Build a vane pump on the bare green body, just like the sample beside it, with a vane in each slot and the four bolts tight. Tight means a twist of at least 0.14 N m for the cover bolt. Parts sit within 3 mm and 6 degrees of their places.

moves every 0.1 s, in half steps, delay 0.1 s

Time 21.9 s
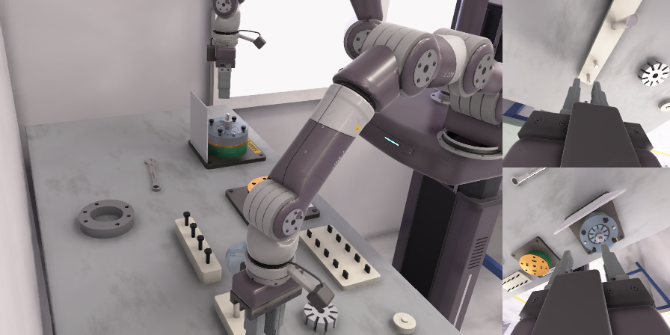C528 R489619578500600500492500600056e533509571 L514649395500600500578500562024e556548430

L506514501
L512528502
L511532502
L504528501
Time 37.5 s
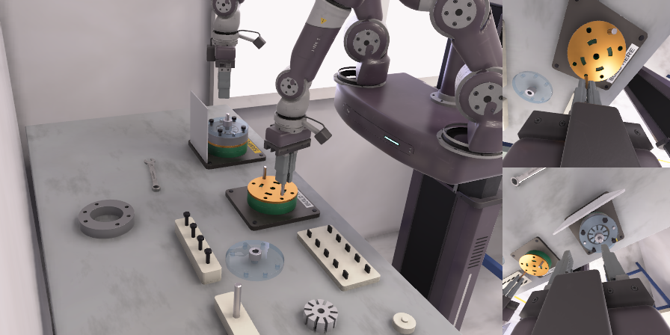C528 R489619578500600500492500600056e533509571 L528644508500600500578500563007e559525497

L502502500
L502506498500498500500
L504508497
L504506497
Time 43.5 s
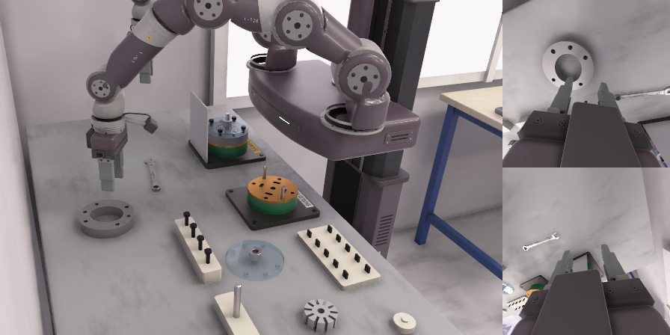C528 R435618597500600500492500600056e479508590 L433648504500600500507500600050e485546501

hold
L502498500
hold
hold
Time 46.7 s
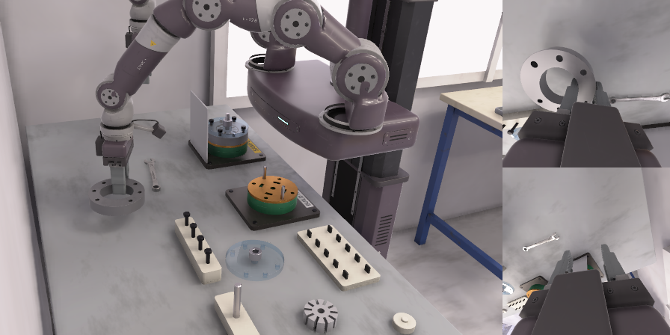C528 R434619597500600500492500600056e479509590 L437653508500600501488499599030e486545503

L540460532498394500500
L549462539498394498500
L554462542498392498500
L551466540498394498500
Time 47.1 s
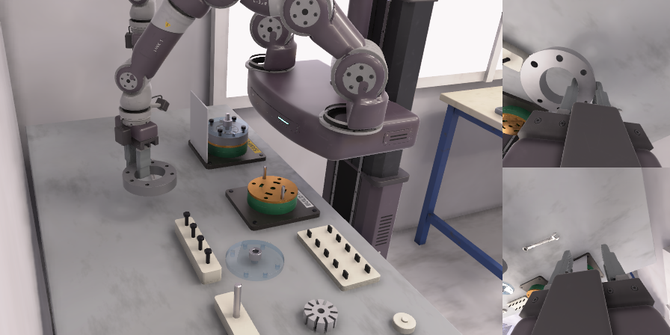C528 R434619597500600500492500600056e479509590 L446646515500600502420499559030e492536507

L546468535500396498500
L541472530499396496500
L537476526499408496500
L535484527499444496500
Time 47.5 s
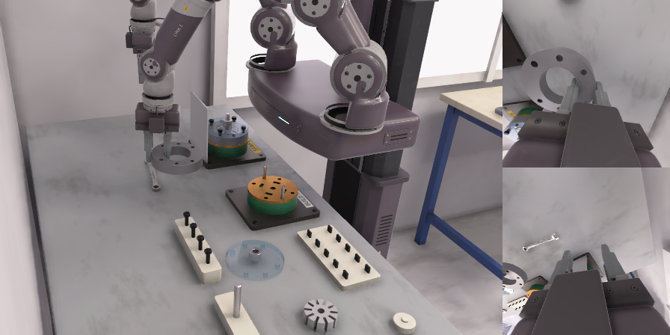C528 R434619597500600500492500600056e479509590 L456642523498600501402498483030e498529512

L534492523501482496500
L522492513
L511490504
hold
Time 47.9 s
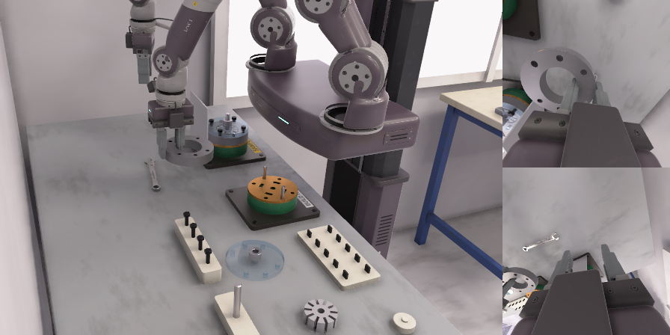C528 R434619597500600500492500600056e479509590 L462642527498600500409498459030e501527515

L502490500
hold
L504490501501500496500 B494505500
B484513500
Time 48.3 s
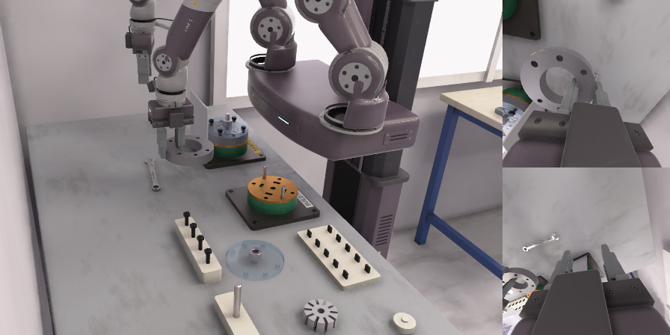C528 R434619597500600500492500600056e479509590 L462641528499600500409499459030e501527515

B474521500
L515486495 B465528500
B458534499
B454537499
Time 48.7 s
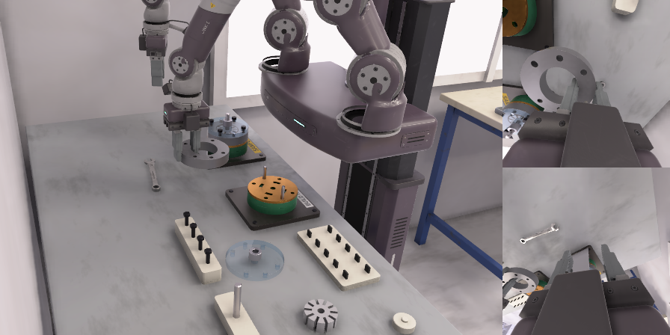C528 R446619594500600500492500600056e492508587 L474641525499600500409499459030e515527512

L500492500503500495500 B452539499
B455536500
L500492500501500496500 B460533500
B468526500
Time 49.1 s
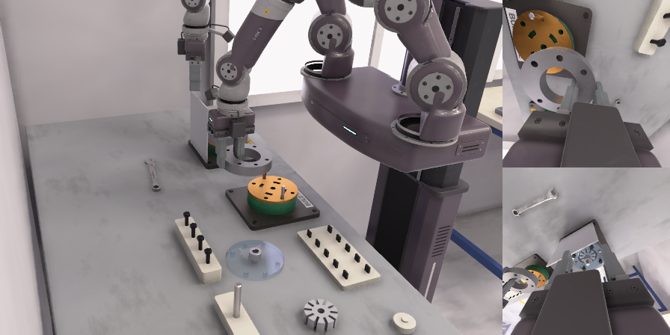C528 R475619587500600500492500600056e521509579 L502641517499600500409500459030e543527504

B477519499
B487510500
hold
hold
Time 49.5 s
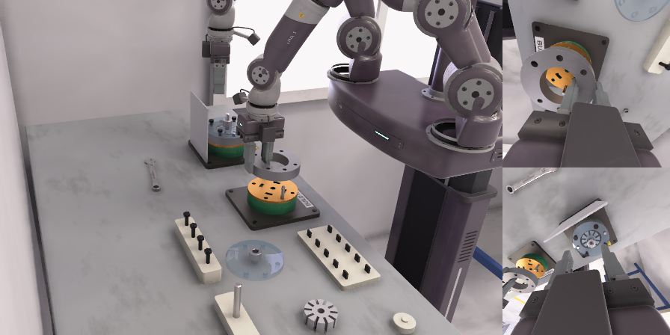C528 R486618584500600500492500600056e529509577 L513641514499600500409499459030e551527502

hold
hold
hold
hold
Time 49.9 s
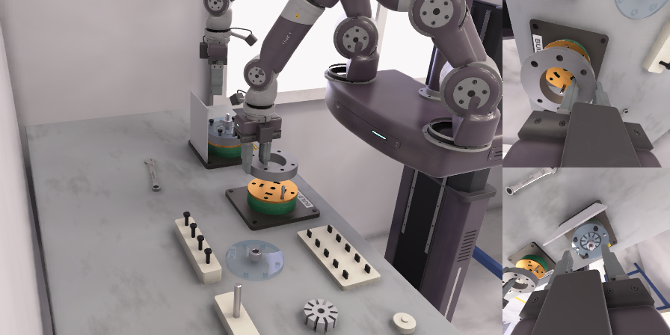C528 R484619585500600500492500600056e529509577 L512642515500600500409500459030e551527502

hold
hold
hold
L504492499
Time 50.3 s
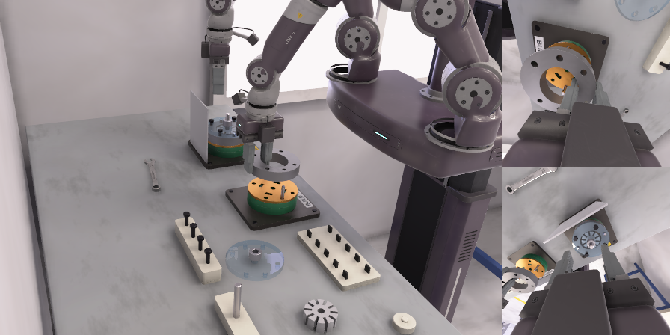C528 R485619584500600500492500600056e529509577 L512641515500600500409500459030e552527502

L508500501501502496500
L512508500501502494500
L510504500
hold
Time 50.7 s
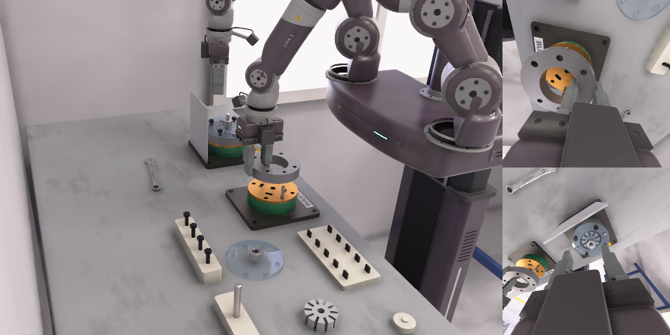C528 R485619584500600500492500600056e529509577 L513644515501600500408501460030e551529503

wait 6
L506490499
hold
hold
hold
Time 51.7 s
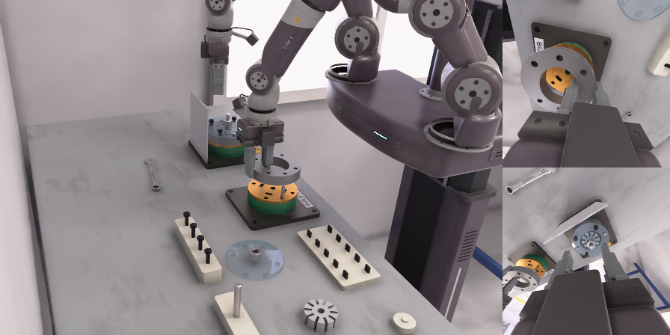C528 R484619584500600500492500600056e529509577 L513644515501600500408501460030e551529503

L504492499
L504498499501500496500
L504500499
L504500501501502496500
L502502502
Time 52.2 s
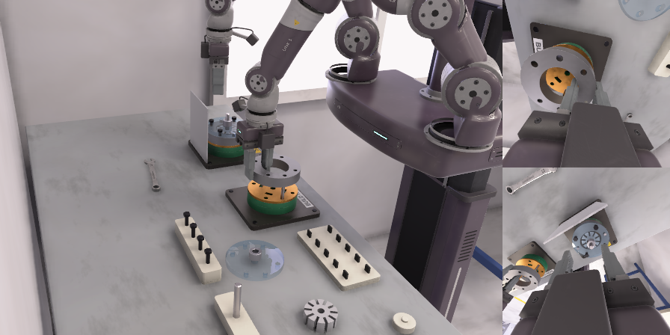C528 R484619584500600500492500600056e529509577 L513646515502600500408501460030e550530503

L504502499
L504500499
L506500499
L506500499
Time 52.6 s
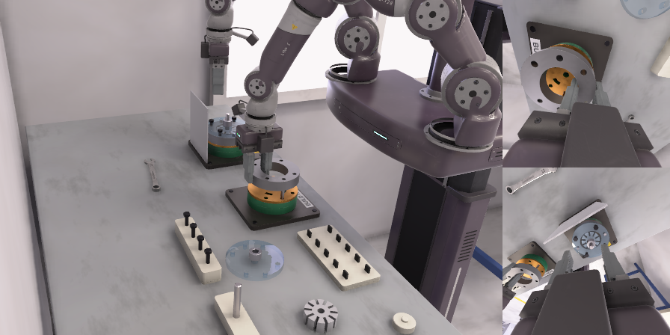C528 R484619584500600500492500600056e529509577 L513648515502600500408501461030e549532504

L504502499
L504502499
L504500499
L504500499
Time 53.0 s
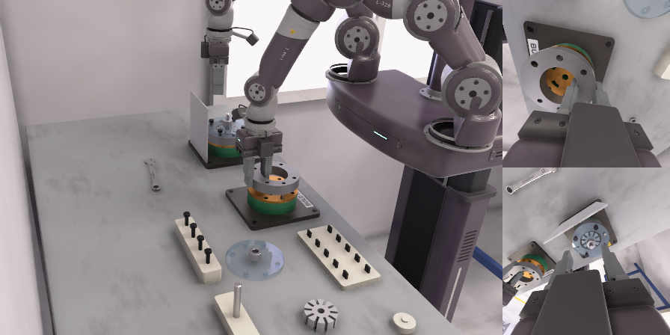C528 R484619584500600500492500600056e529509577 L513651515502600499408501461030e548534504

L504500499
L504500499
L504500499
L504500499
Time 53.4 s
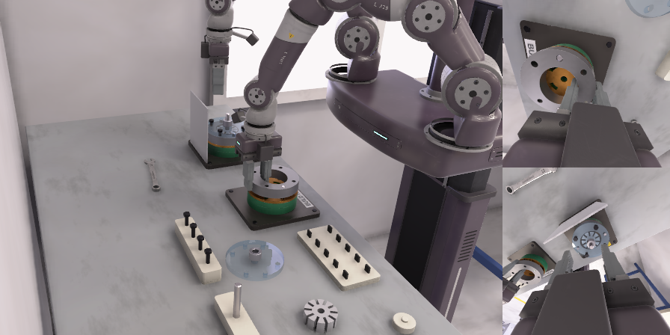C528 R484619584500600500492500600056e529509577 L513653515502600499408501461030e547536504

L504500499
L504500501
L504502501
L504490499
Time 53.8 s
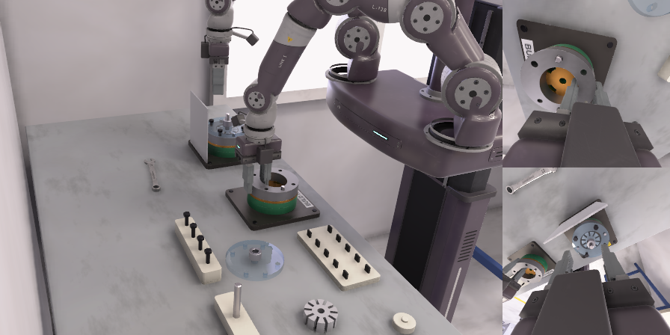C528 R485619584500600500492500600056e529509577 L513655515502600500408501461030e546537504

hold
hold
hold
hold
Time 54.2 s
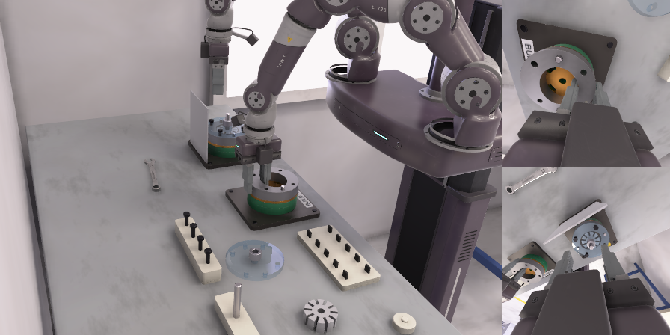C528 R484619584500600500492500600056e529509577 L513655515502600500408501461030e546537504

hold
L504498499500500500514
hold
hold
hold
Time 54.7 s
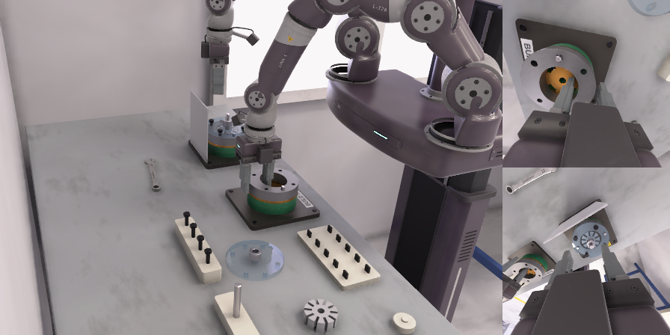C528 R485619584500600500492500600056e529509577 L513655515501600499408501461044e546537505

L504498499
L504482499
L504462499
L505444491
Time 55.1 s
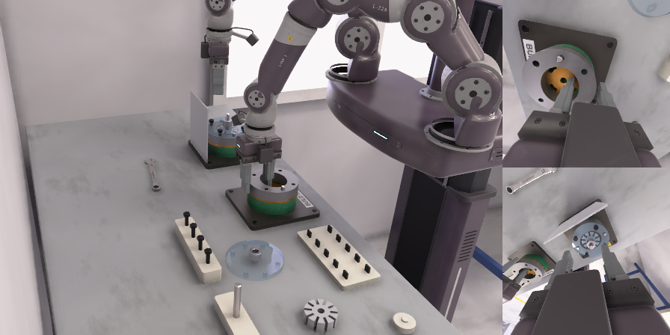C528 R484619584500600500492500600056e529509577 L513653515502600500408501461044e547536504

L503436479500500500480
L499444445
L495458408498500500500
L495476383
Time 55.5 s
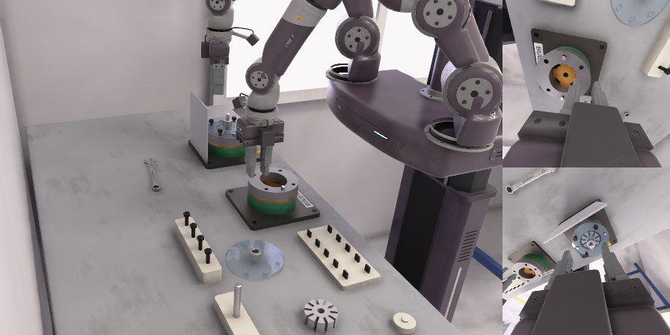C528 R485619585500600500492500600056e529509577 L513641510501600500408501461024e551527499

L495490373
L494498375
L493498373498500500500
L493498373498500502500
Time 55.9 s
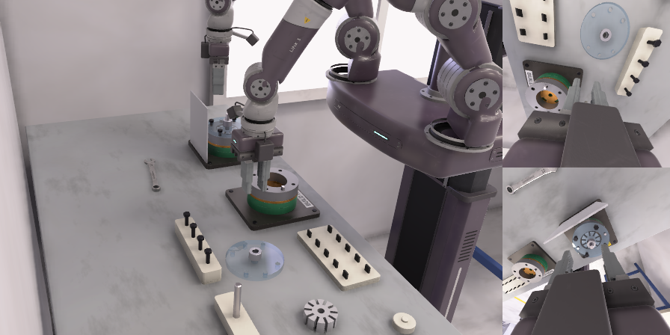C528 R485619584500600500492500600056e529509577 L511638484501600500408501461024e551525484

L493498373
L493498373
L496498375
L496498375
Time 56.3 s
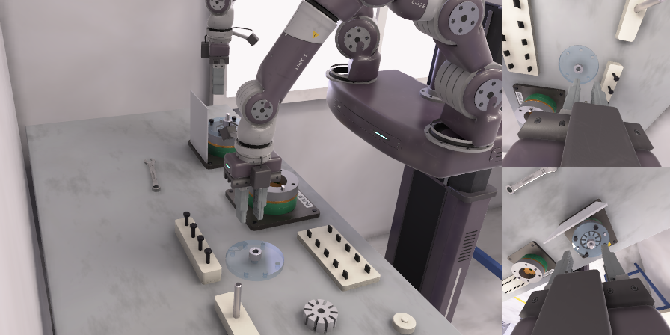C528 R485619584500600500492500600056e529509577 L508638457500600501408500461024e551527469

L493498373
L495502381
L494506391
L497514421496500503500
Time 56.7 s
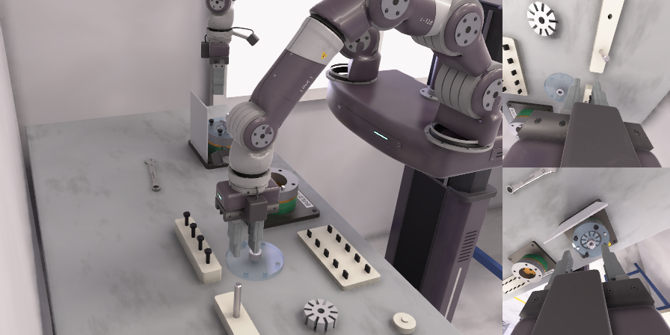C528 R485619584500600500492500600056e529509577 L506638432500600501408500461024e551533454

L499524456
L501518482
L501506496
hold
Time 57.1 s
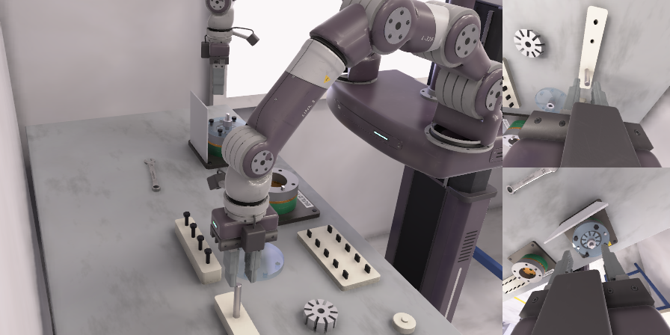C528 R485619584500600500492500600056e529509577 L505642420499600500408499461024e550539448

L502498502500500500500
hold
L500500500
L498512502
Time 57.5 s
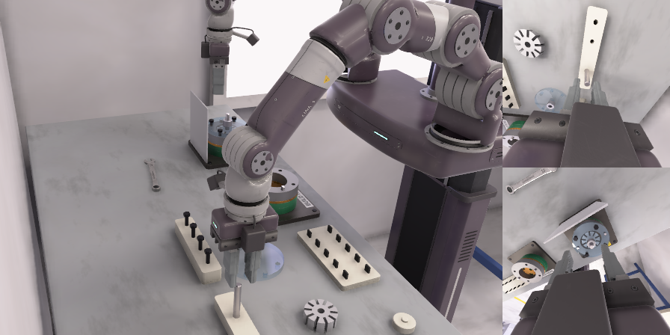C528 R485619584500600500492500600056e529509577 L505642420499600500408499461024e550539448

L496524503502500498500
L498530502
L500530502
L502518500
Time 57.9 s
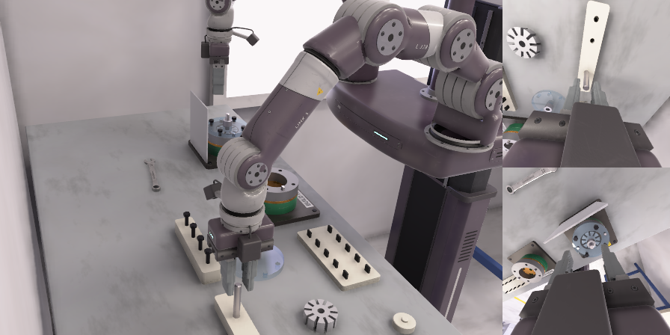C528 R485619584500600500492500600056e529509577 L504647420501600500408501461024e549543447

hold
hold
L502498502
L500498502500500500476
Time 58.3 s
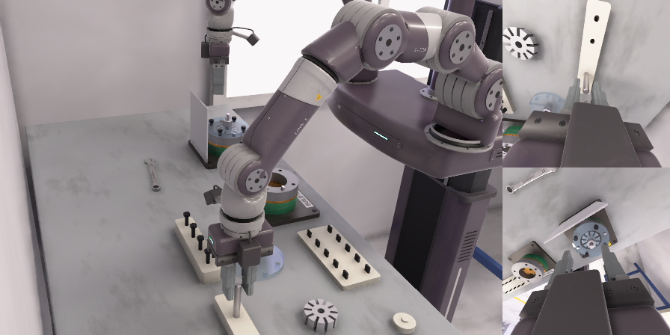C528 R485619584500600500492500600056e529509577 L504649420500600500408500461024e548544447

hold
L502498500
hold
hold
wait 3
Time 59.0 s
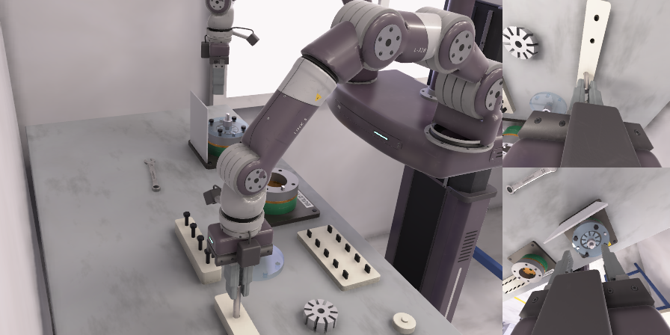C528 R485619584500600500492500600056e529509577 L504649420500600500408501461011e548545447

L500498500
hold
hold
L502478500
L502458502
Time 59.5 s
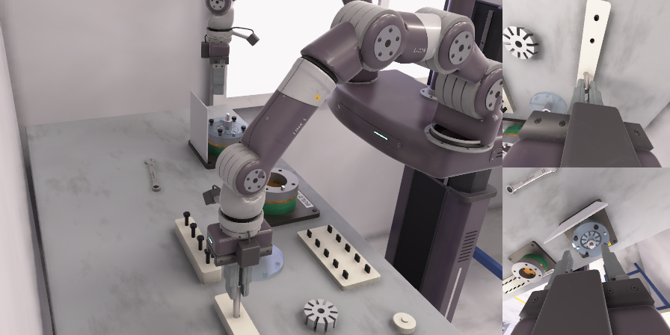C528 R485619584500600500492500600056e529509577 L504649420501600500408501461011e548545447

L502446502
L503446508
L508454537
L514464573500504500500
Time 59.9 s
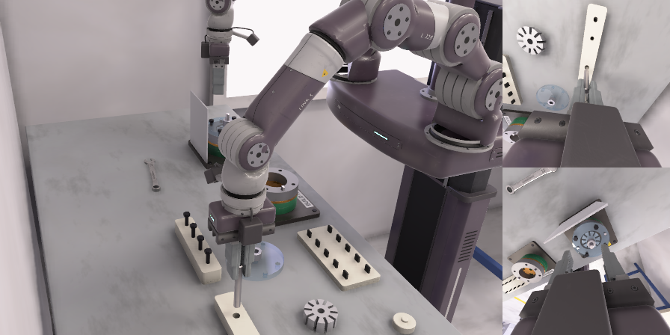C528 R485619584500600500492500600056e529509577 L504638422500600500408500461011e550538449

L519474600500508500500
L521478616502510500500
L522482622502510500500
L522484622502510500500
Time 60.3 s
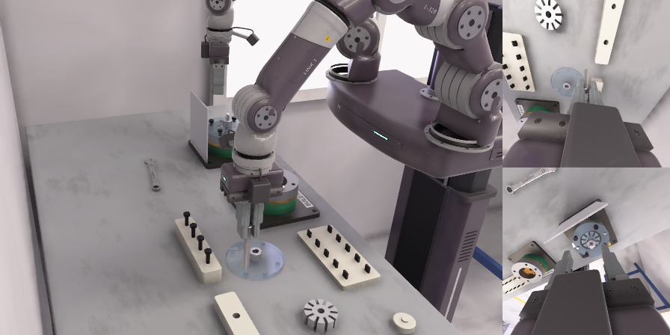C528 R485619584500600500492500600056e529509577 L508633444500600500406500466011e553527460

L524486622502510500500
L524484622502508500500
L524484624502508498500
L522484622502510498500
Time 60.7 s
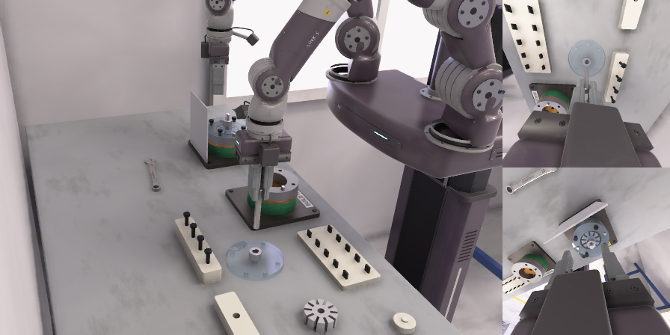C528 R485619584500600500492500600056e529509577 L513630470500600499404499472011e557519475

L522486624504510499500
L524486624504510499500
L524490624502510500500
L524496620502510500500
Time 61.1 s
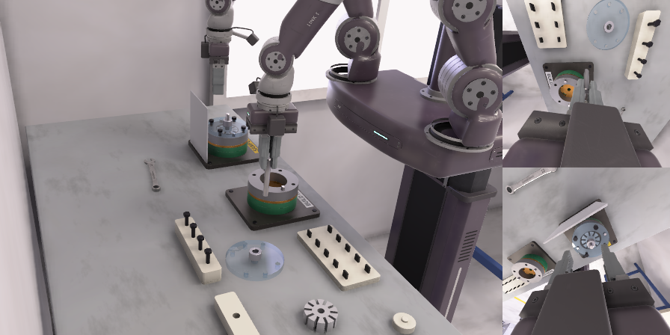C528 R485619584500600500492500600056e529509577 L518627496500600499402500480011e561516489

L522514612504508499500
L518532594504506499500
L512542559
L506540523
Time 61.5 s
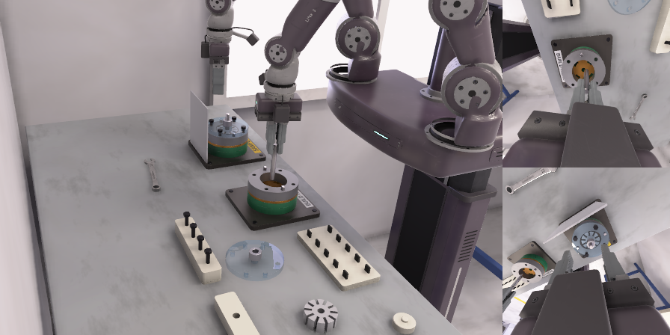C528 R485619585500600500492500600056e529509577 L522633519501600499401501485011e561519504

L503526506
hold
hold
hold
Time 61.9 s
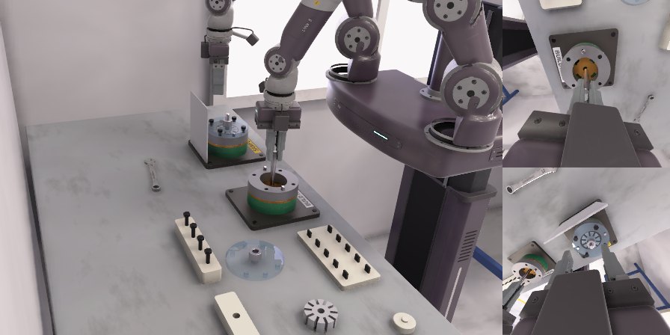C528 R485619584500600500492500600056e529509577 L522636520501600500401501485011e559521505

hold
L506500497
L508502497
L506500497500502500500
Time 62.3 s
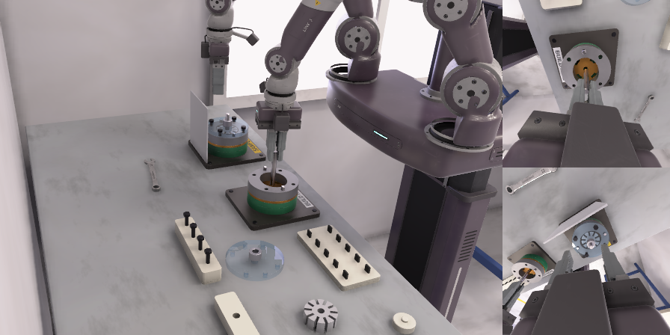C528 R485619585500600500492500600056e529509577 L523636520501600500401501485011e559521505

L504500499
L504502499
L504504499
hold
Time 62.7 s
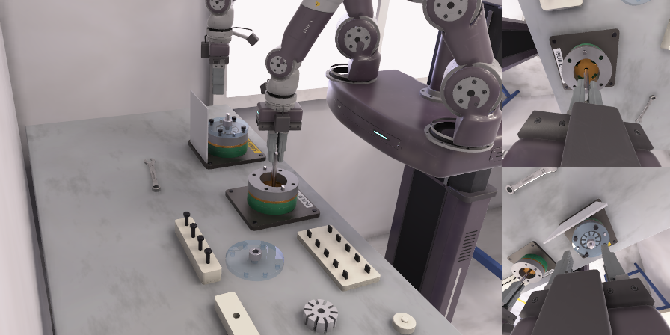C528 R485619584500600500492500600056e529509577 L523637520501600500401501486011e559522505

L502502500
L502504500
L502504500
L504504497
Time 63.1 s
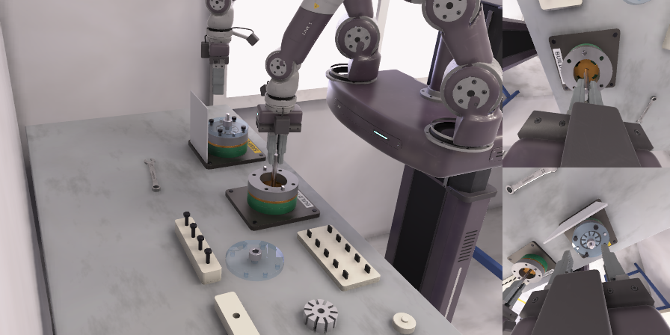C528 R485619584500600500492500600056e529509577 L523638520501600500401501486011e558522505

L504504497
L504508499
L502508500
L502508500
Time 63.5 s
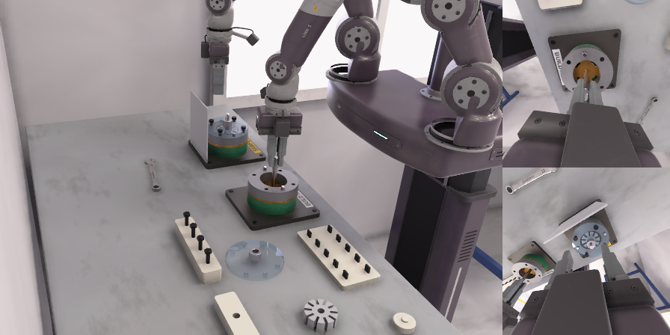C528 R485619584500600500492500600056e529509577 L523640520501600500401501486011e558523505

L504508497
L504508497
L504508499
L502504500
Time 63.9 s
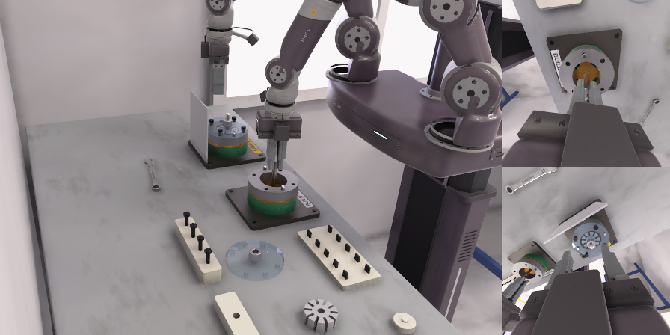C528 R485619584500600500492500600056e529509577 L523642520501600500401501486011e556525506

hold
hold
hold
L504498499500500500513
hold
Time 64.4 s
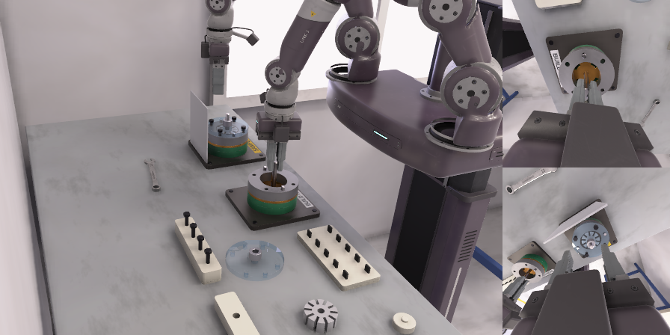C528 R485619584500600500492500600056e529509577 L523643520501600500401501486011e556525506

hold
hold
L502490500
L502472500
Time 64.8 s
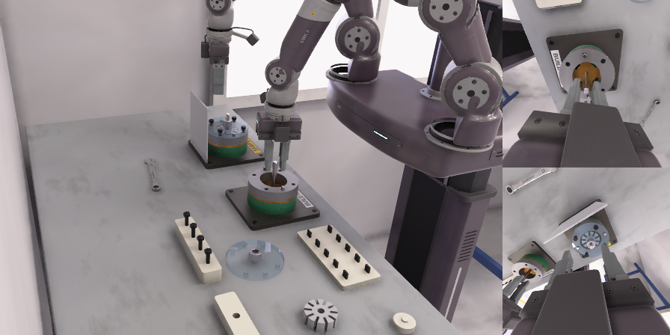C528 R485619584500600500492500600056e529509577 L523642520501600500401501486024e556525506

L506464485500500500540
L511472458500500500540
L519490428500502500540
L524506403500508500514
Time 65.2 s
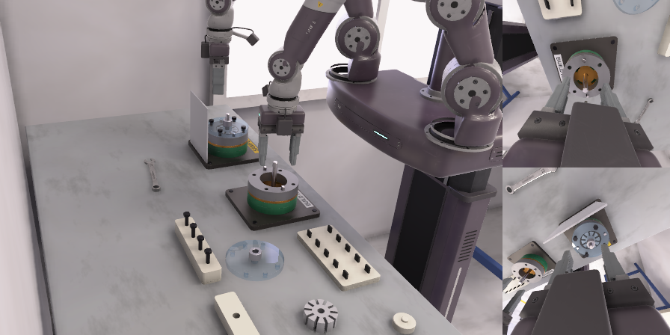C528 R485619585500600500492500600056e529509577 L524637514500600500401501486069e559521502

L526514386498510500500
L527520382498510500500
L529522380498510500500
L529522382498508500500
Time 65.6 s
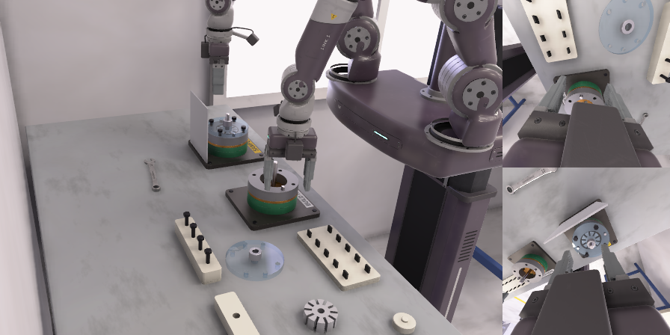C528 R485619584500600500492500600056e529509577 L529640490500600501400500493074e559520489

L531522379498508500500
L531522379498508500500
L529522380496508501500
L527522382496508499500
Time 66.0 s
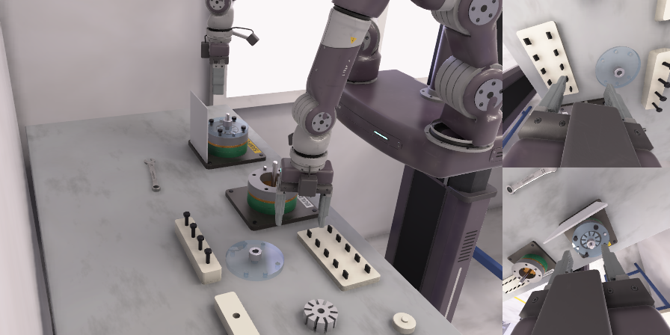C528 R485619584500600500492500600056e529509577 L535645465500600502400500499074e559522472

L529524380496510499500
L529524380496510501500
L528528386498508500500
L525534394498506500500
